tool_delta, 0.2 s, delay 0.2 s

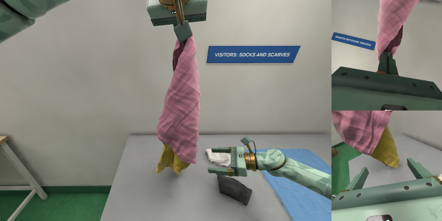R 202 469 396, -86 37 36, 40 2 92, 105. L 45 5 410, 23 55 80, -97 8 23, 2. Base. Head 0 30. Camera 816, 0 50 87, 100 0 0

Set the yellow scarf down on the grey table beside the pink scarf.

R477488549482494506505 L500500500500500500498 B500500500
